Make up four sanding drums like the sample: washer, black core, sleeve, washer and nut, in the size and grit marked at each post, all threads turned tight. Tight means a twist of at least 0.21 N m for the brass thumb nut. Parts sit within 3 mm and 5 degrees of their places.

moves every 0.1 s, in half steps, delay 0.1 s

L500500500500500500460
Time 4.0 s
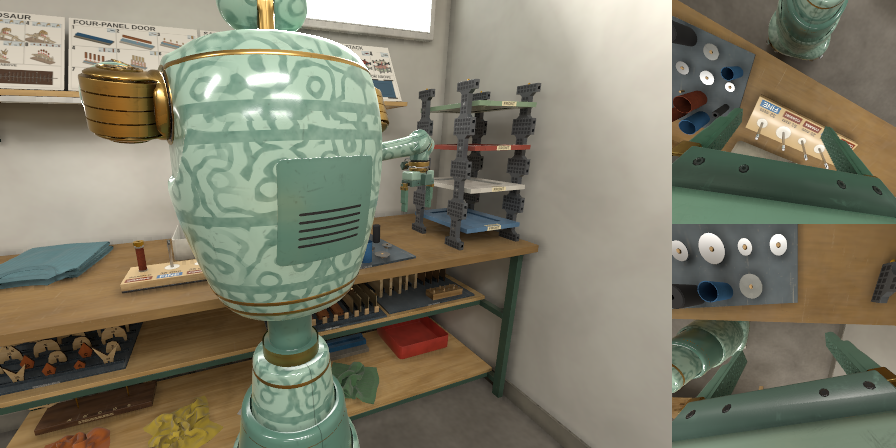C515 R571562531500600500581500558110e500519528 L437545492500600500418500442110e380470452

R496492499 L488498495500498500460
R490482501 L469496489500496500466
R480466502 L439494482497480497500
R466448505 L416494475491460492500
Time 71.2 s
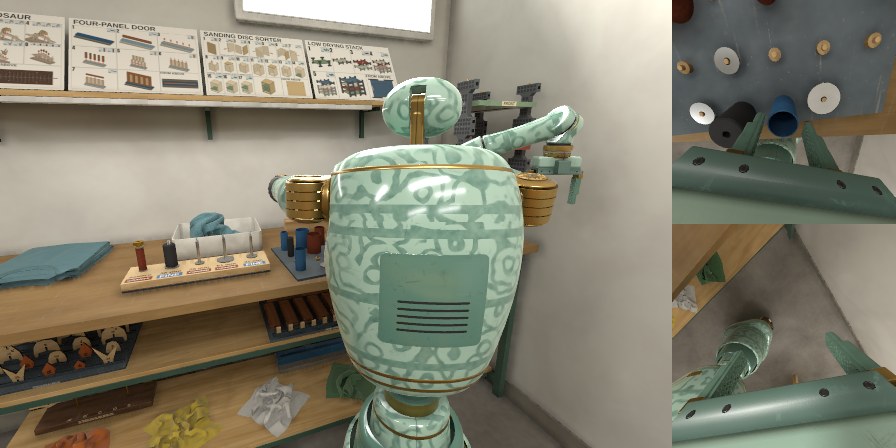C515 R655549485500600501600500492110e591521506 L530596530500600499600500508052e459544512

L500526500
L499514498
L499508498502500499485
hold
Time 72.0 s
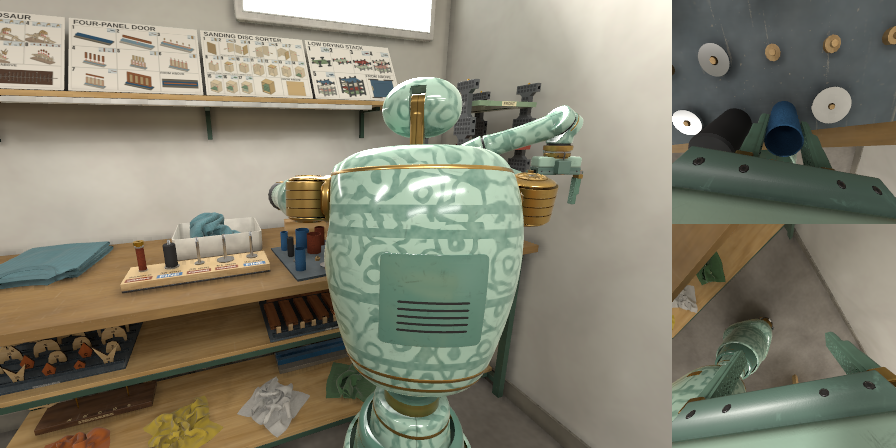C515 R655549485500600501600500492110e591521506 L530601530500600500600500508041e459546512

L499456498
L499420498
L497392499
L484386497500498500500
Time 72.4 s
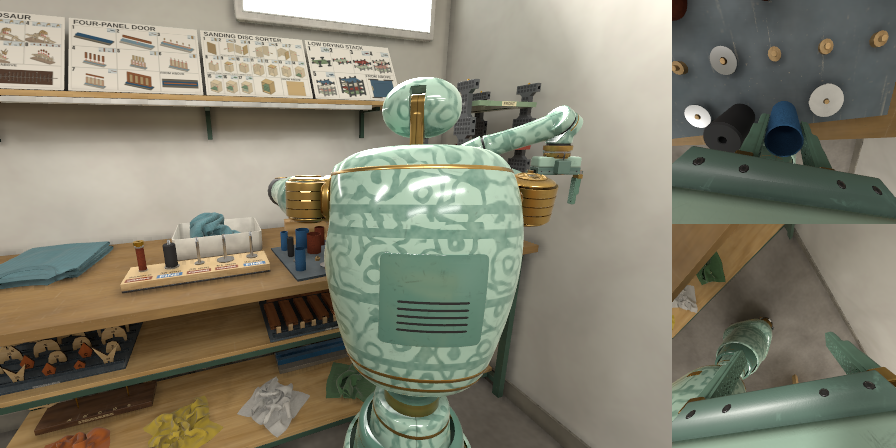C515 R654549485500600501600500492110e591521506 L529589530500600500600500508041e459537512

L462400493498496501500
L426424486498490501500
L393450480500486500500
L373466478500482500500
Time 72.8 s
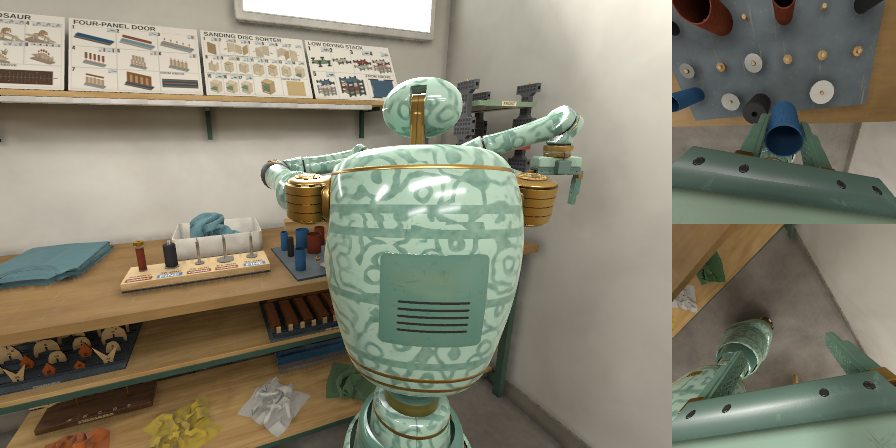C515 R655549485500600501600500492110e591521506 L519571529500600500599500513041e446528506

L368476476498480501500
L368484476499478503500
L368492476499478503500
L366496476498478501500
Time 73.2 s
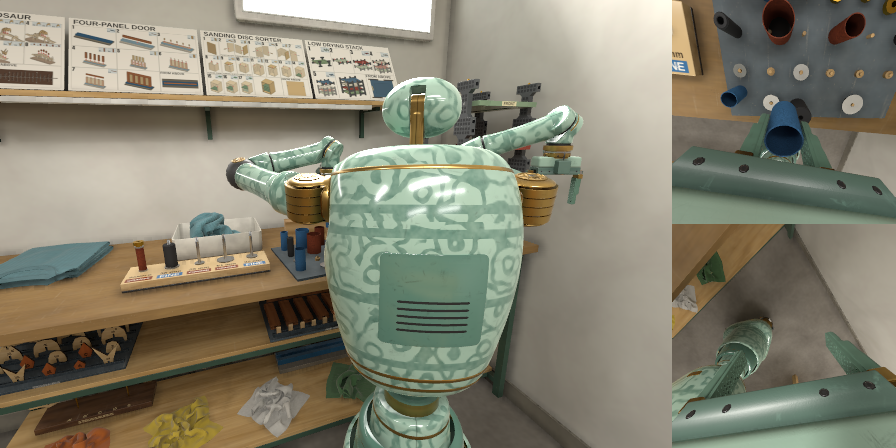C515 R655549485500600501600500492110e591521506 L492566524501600501596499527041e426527488

L364500477498478501500
L366500476499478503500
L366502476499478503500
L366500476501478502500
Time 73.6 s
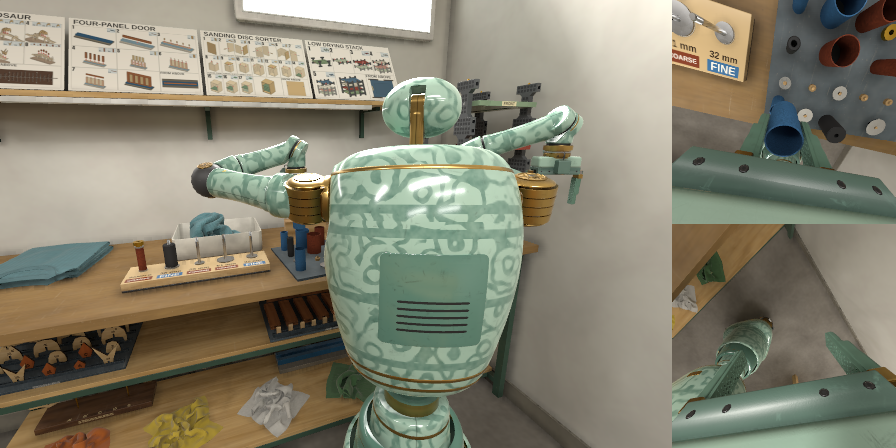C515 R654548485500600501600500492110e591521506 L464566519501600500591499542041e413530466

L364500477501478502500
L364502477499478503500
L364502477499478503500
L366500476499478503500
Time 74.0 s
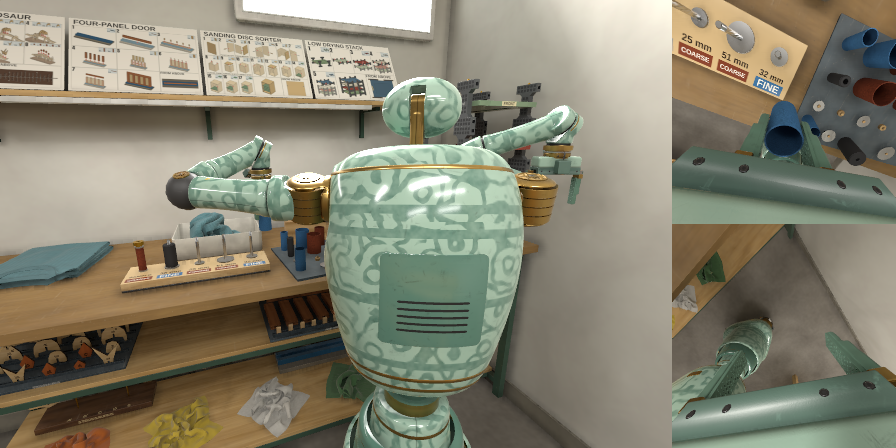C515 R654548485500600501600500492110e591521506 L436566514501600500583499555041e409534448

L365500474499478503500
L365502474499478503500
L364502477501478504500
L364500477501478504500
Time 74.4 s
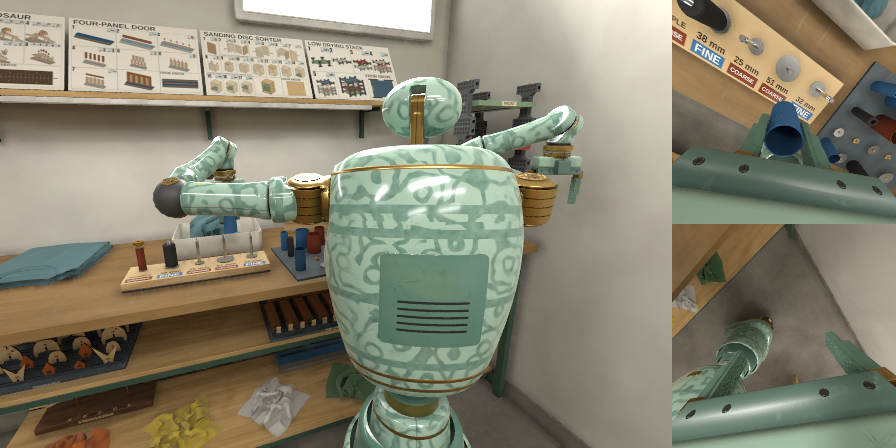C515 R654548485500600501600500492110e591521506 L409566509502600500574499567041e408535439

L364498477499480504500
L371500477499484503500
L384500479499490503500
L413500484
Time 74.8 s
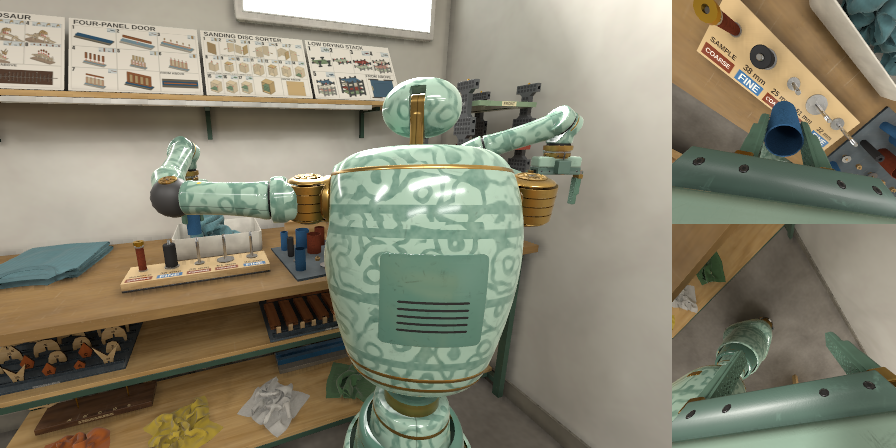C515 R654548485500600501600500492110e591521506 L382566504502600500565499576041e408533441

L444500489499498504500
L470500493
L484500497
hold
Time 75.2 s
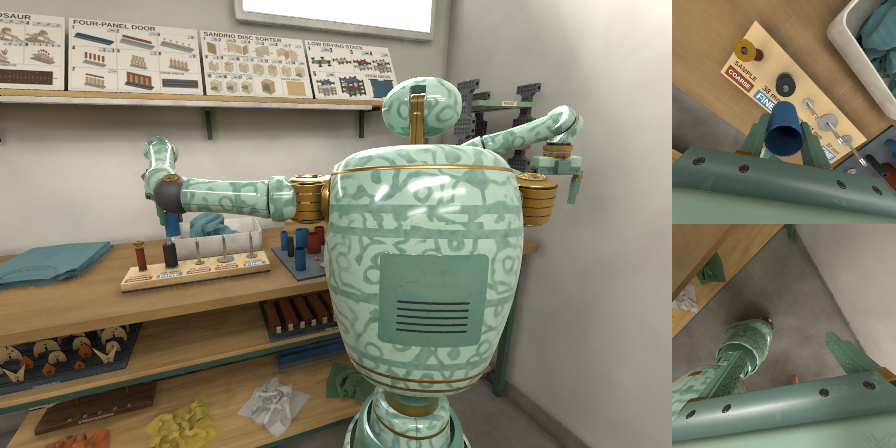C515 R654548485500600501600500492110e591521506 L372566502500600500563500577041e408533443

hold
hold
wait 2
L495502504
L486506509
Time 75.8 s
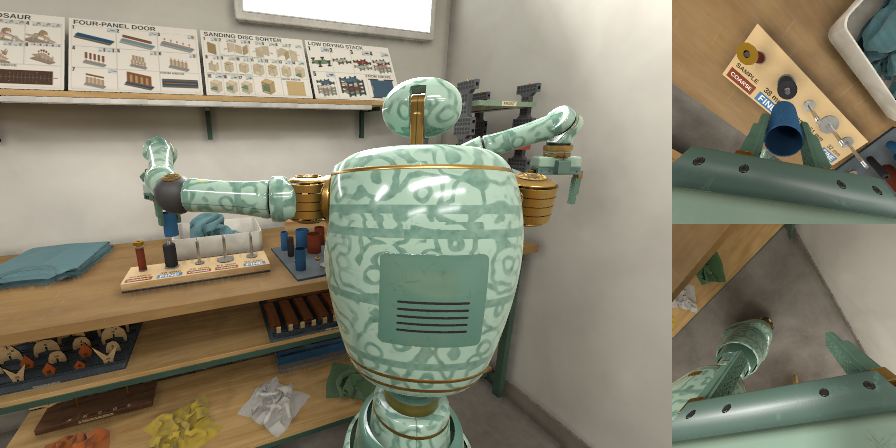C515 R654548485500600501600500492110e591521506 L371566502500600500564500577041e408533444

L480512515
L475518519
L478524518
L483528512
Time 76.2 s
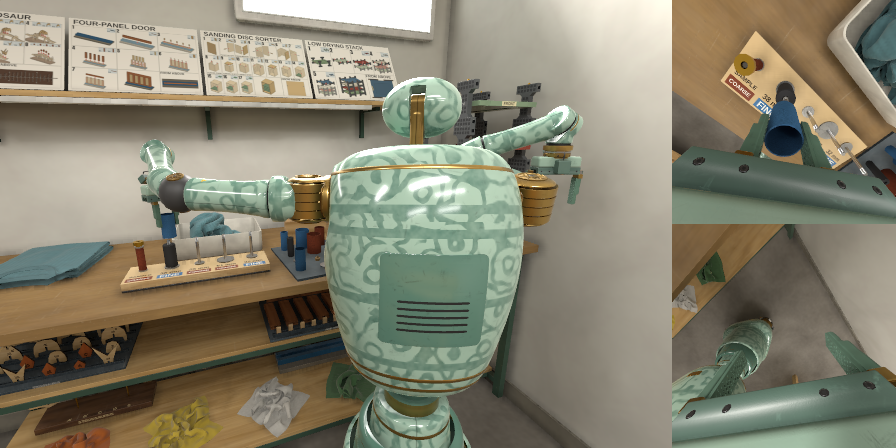C515 R654548485500600501600500492110e591521506 L367570506500600500564500577041e409533450

L489524506
L496518501
L500514500
L500512500
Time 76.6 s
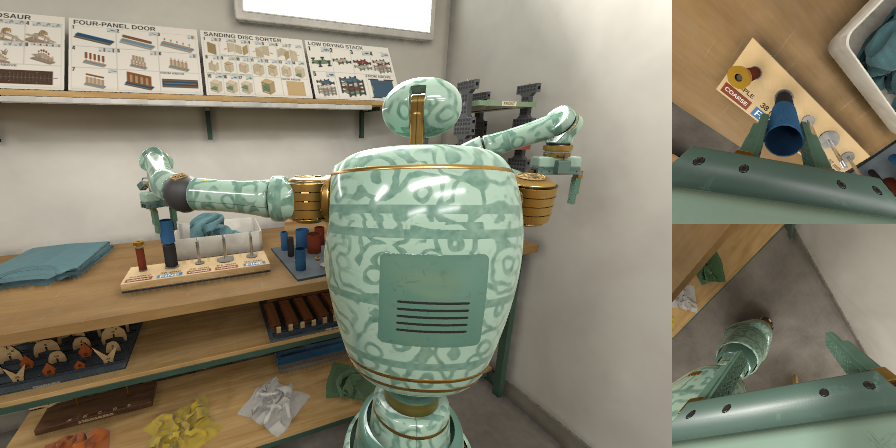C515 R654548485500600501600500492110e591521506 L365575507500600500564500577041e409534450

L500514500
L499516498
L501522497
L499528498
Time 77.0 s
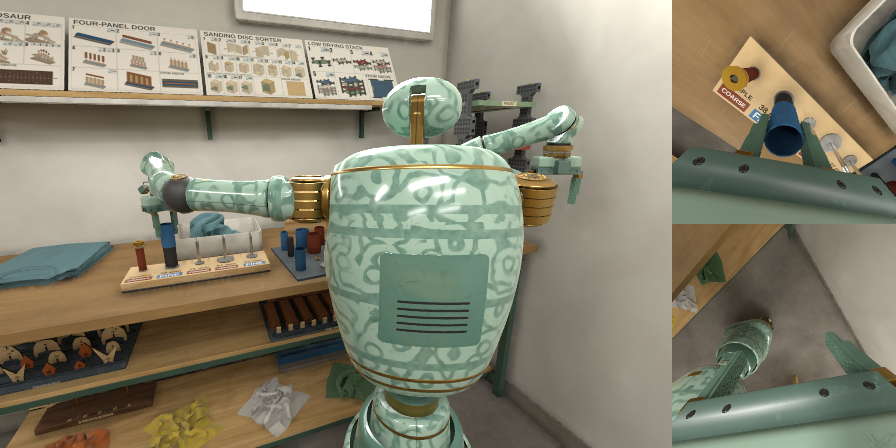C515 R654548485500600501600500492110e591521506 L365578507500600500564500577041e409534450

L500532500
L500532500
L499532498
L499532498
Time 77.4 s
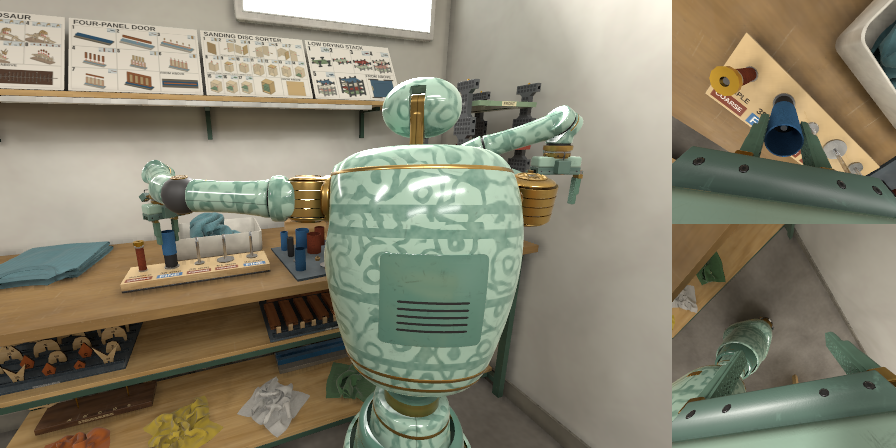C515 R654548485500600501600500492110e591521506 L365585507500600500563500577041e409535449

L500532500
L500530500
L500526500
L500520500
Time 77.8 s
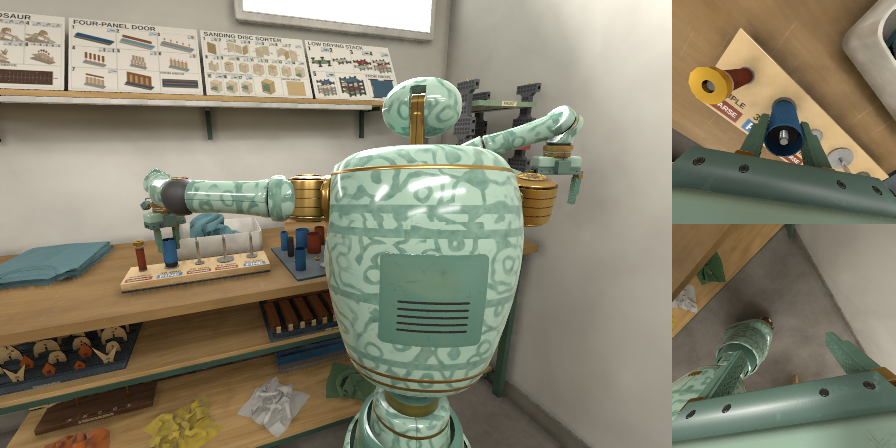C515 R654548485500600501600500492110e591521506 L365592507500600500563500577041e409535449

L500514500
L500508500
hold
hold
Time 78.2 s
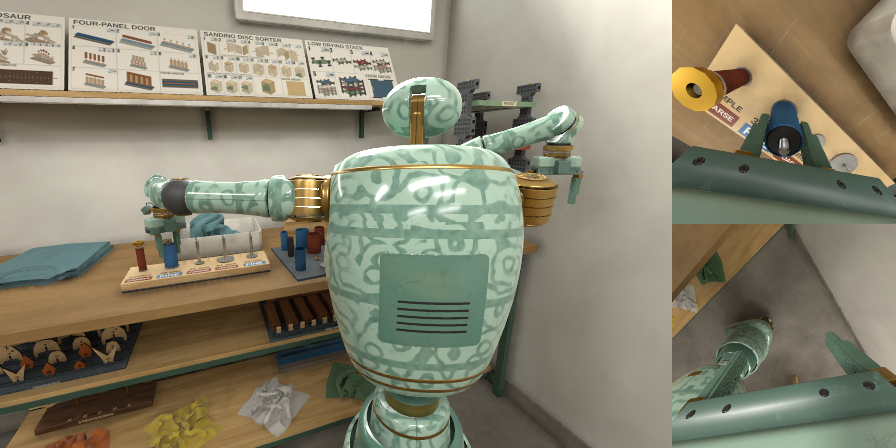C515 R654548485500600501600500492110e591521506 L365595507500600500563500577041e409536449

L500500500500500500512
hold
hold
hold
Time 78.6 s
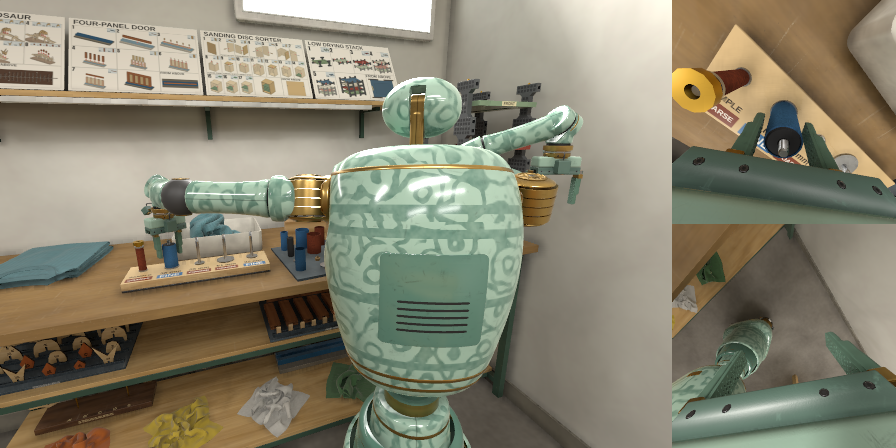C515 R654548485500600501600500492110e591521506 L365595507500600500563500577053e409536449

L501494497
L501476497
L499450498
L502418499
L511400501500500500503
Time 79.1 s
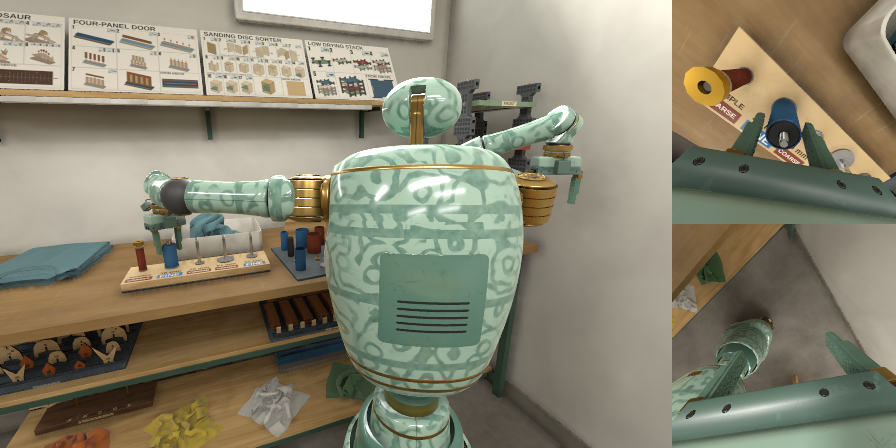C515 R654548485501600501600500492110e591521506 L365588507500600500564500577053e409534448

L543422503
L579458504
L611488504499498498500e493502452
L632500505
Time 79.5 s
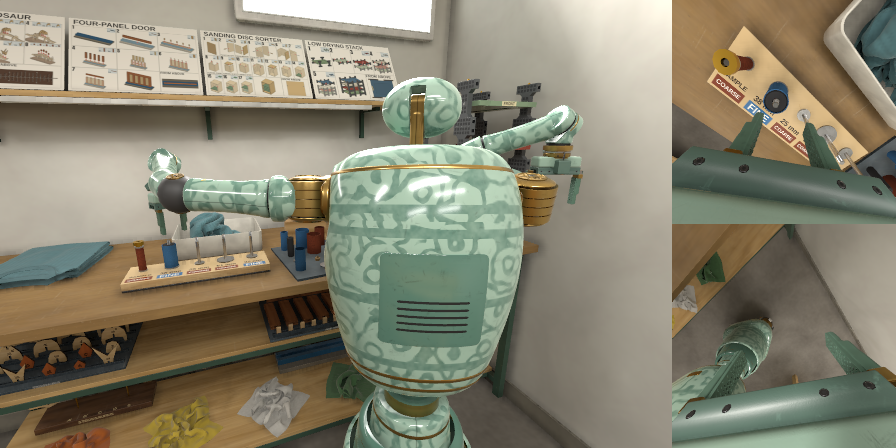C515 R654548485501600501600500492110e591521506 L376574508499600500563500577056e408533442

L642504509499498498500
L643504506
L645502505499496498500
L645502507
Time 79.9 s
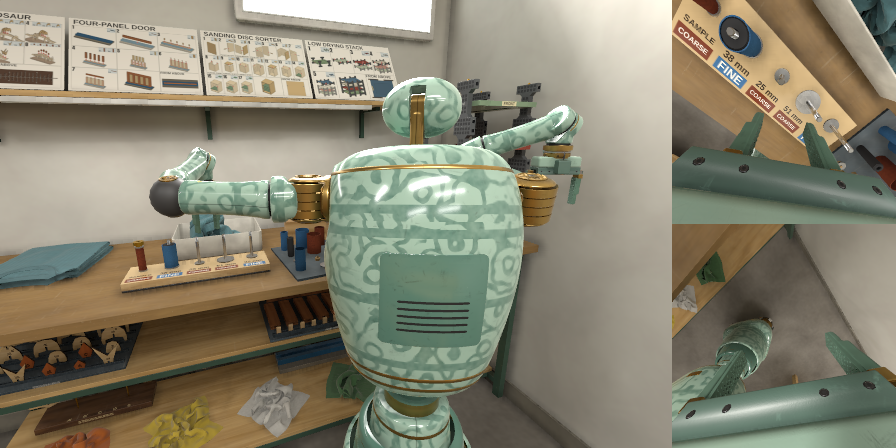C515 R654548485501600501600500492110e591521506 L405575510499600501562500578056e408534438

L644500510499498496500
L643500514499498496500
L643500519
L643502521499498498500
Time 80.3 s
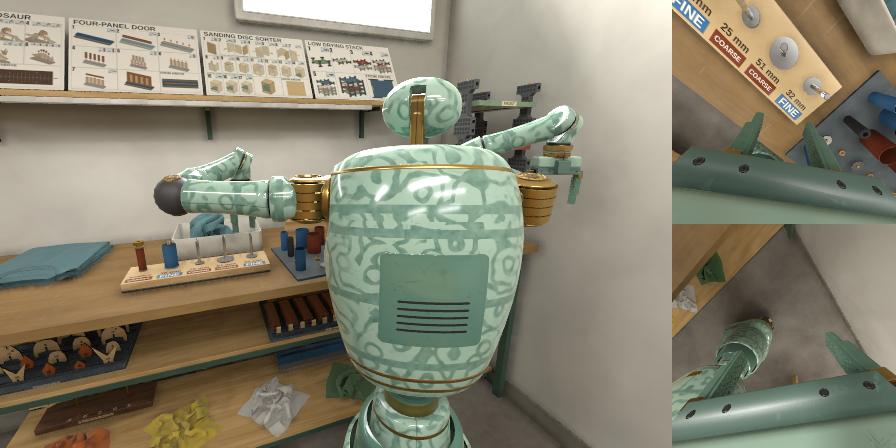C515 R654548485501600501600500492110e591521506 L434575513499600500561500580056e409534448

L644502522
L642506521499498496500e530496604
L642518515499496496500
L638532505
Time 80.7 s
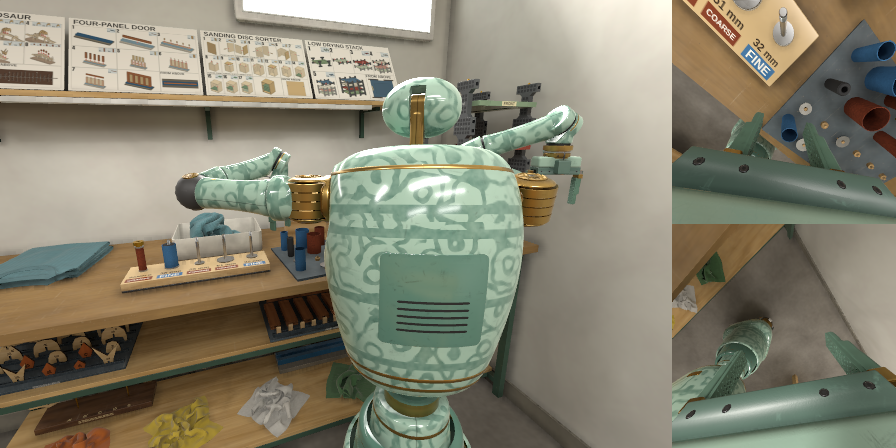C515 R654549485501600501600500492110e591521506 L463575518499600500559500581056e414534469

L628548492
L615554486
L585544485
L555530488
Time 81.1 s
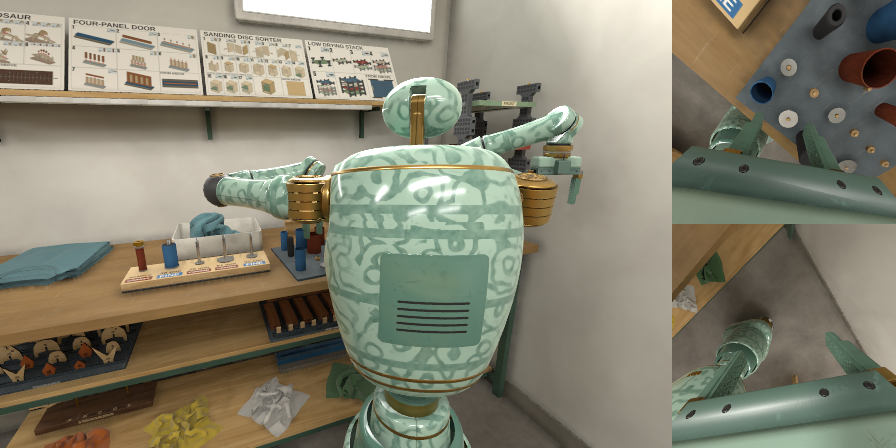C515 R654549485501600501600500492110e591521506 L488585517500600500559501581056e424539486

L531516492
L515508495
hold
hold
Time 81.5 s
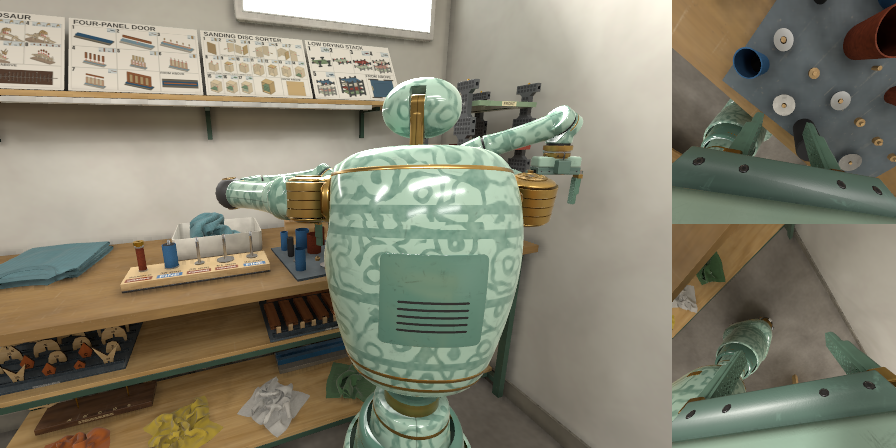C515 R654549485500600501600500492110e591521506 L494588516500600500558500581056e426540489

L501500497
hold
hold
hold
L499520498
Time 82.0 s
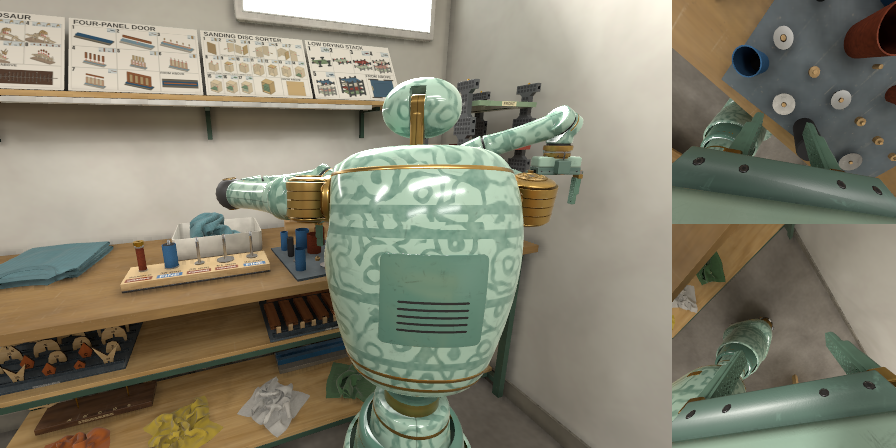C515 R654549485500600501600500492110e591521506 L494588516500600500558500581056e426540489

L499546498501498502500
L499570498
L502580499
L500568500
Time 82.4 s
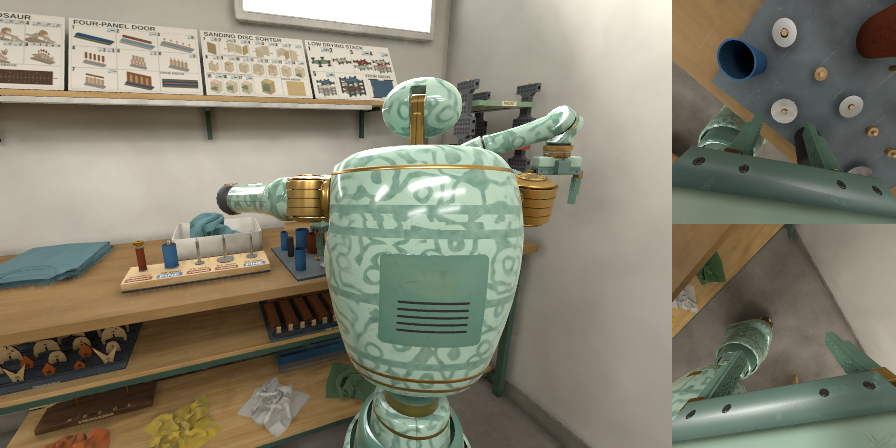C515 R654549485500600501600500492110e591521506 L494601516500600500558501582056e427547488

L499548498
L499528498
L500514500502502499474
hold
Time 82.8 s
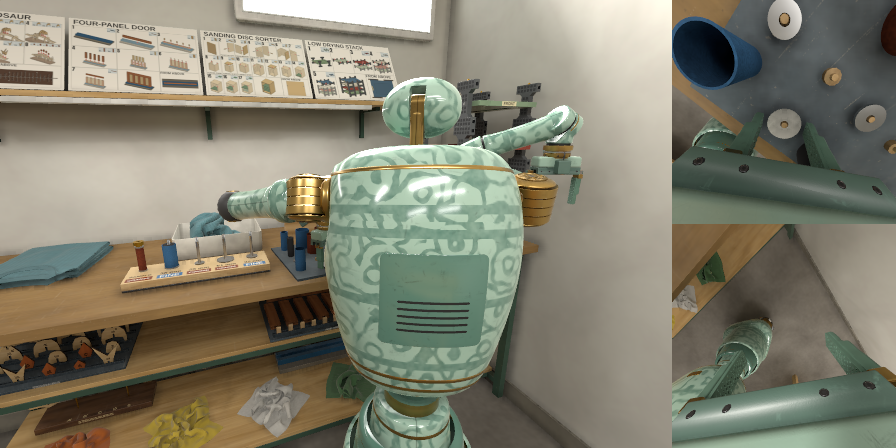C515 R654548485500600501600500492110e591521506 L494609516500600500558500581048e427550488

L499500498500500500500
hold
L499496498
L500480500
L500454500
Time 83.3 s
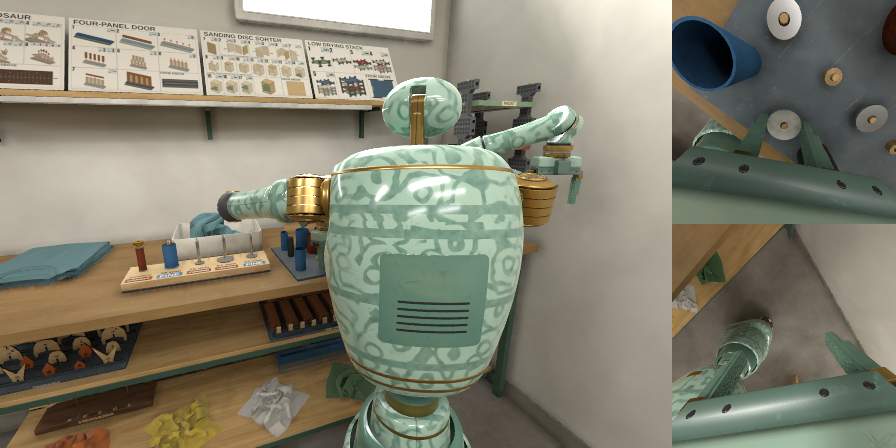C515 R654549485500600501600500492110e591521506 L494607516500600500558500581044e427549488

L502418499
L497390499
L475392502
L447410505
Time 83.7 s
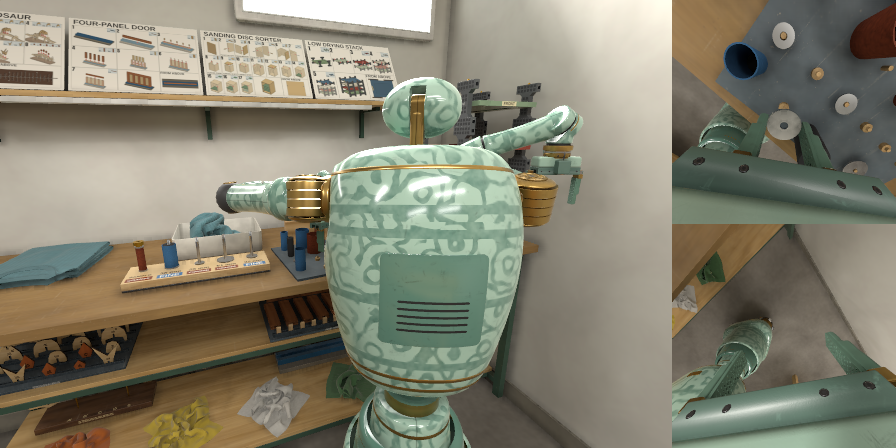C515 R655549485500600501600500492110e591521506 L492588516500600501558500581043e425541487

L408436509
L381456509500498500500
L368472503
L365478493
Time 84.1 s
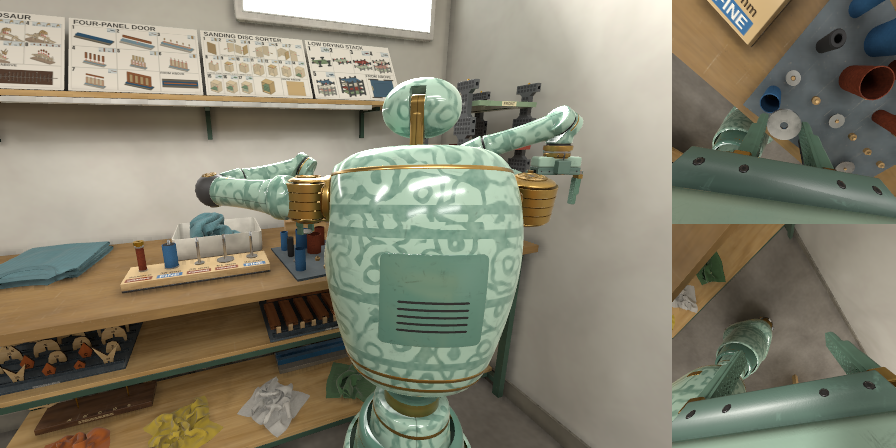C515 R654548485500600501600500492110e591521506 L470578517501600500558499582043e415535470

L366486483
L365492474
L366498468
L364498469499498503500
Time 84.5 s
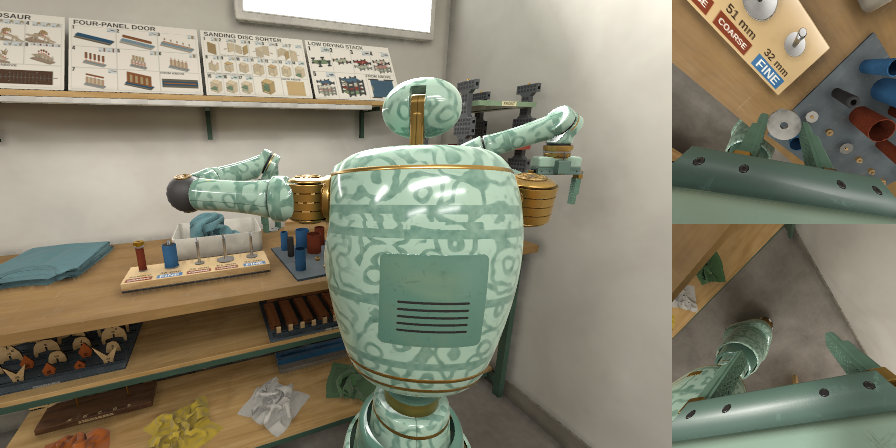C515 R654549485500600501600500492110e591521506 L442576512501600500558499582043e409534448

L364498471
L364500475e497502438
L364500481e500504460
L362500484
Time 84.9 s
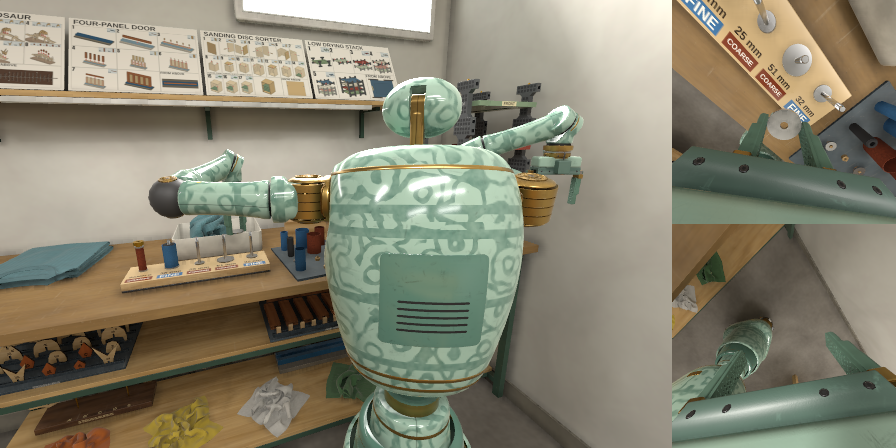C515 R654548485500600501600500492110e591521506 L414576507501600500557499582043e408534436

L362500484
L363500486
L369500486501498502500
L381500488
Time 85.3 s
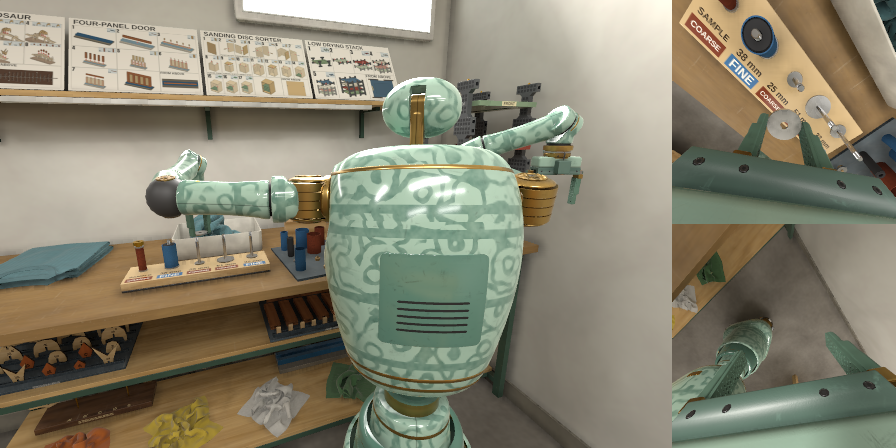C515 R654548485500600501600500492110e591521506 L387576504502600500557499582043e408533435

L411498491
L441500494499500504500
L469500495
L485498499
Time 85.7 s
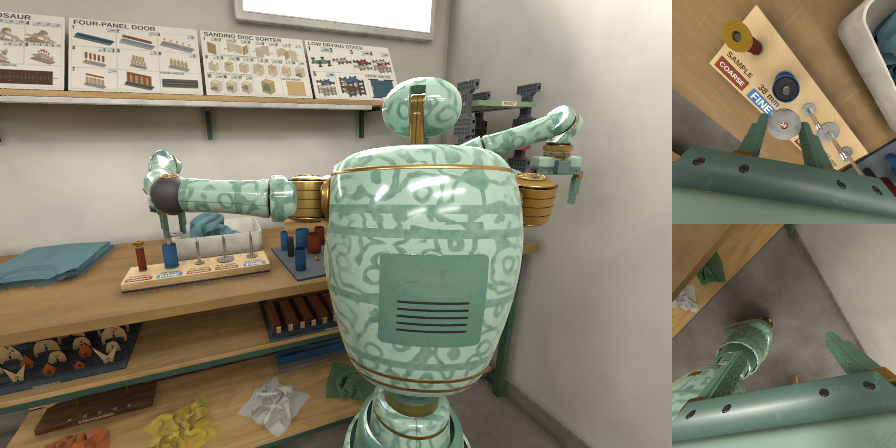C515 R654548485500600501600500492110e591521506 L373576503500600500556500583043e408532440

L494498500
hold
hold
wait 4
L495500504
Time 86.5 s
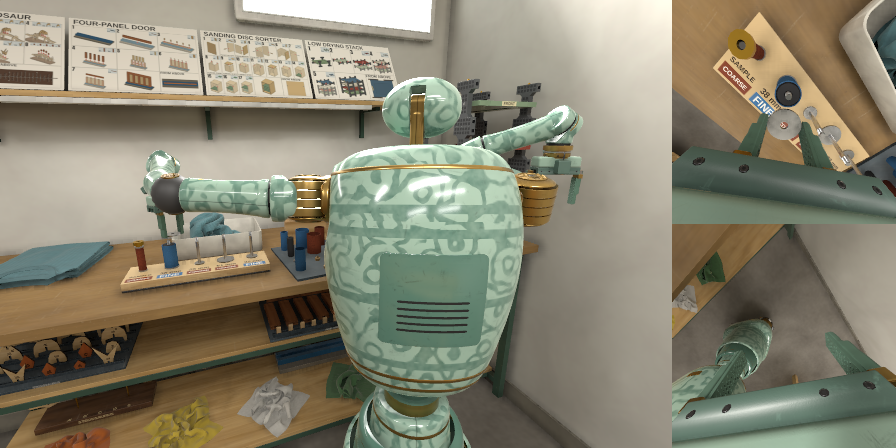C515 R654548485500600501600500492110e591521506 L372576503500600500556500583043e408532440

L488502508
L479506513
L474508517
L475512514
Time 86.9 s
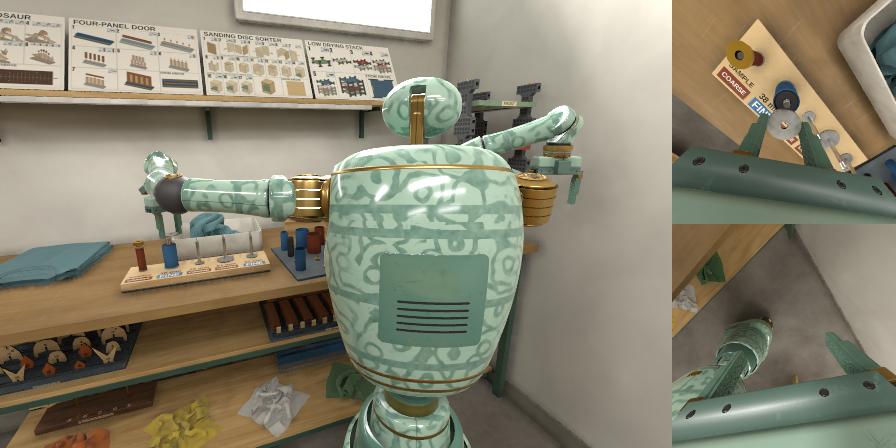C515 R654548485500600501600500492110e591521506 L368577505500600500556500583043e408533445

L483516512
L489514506
L496512501
L500512500
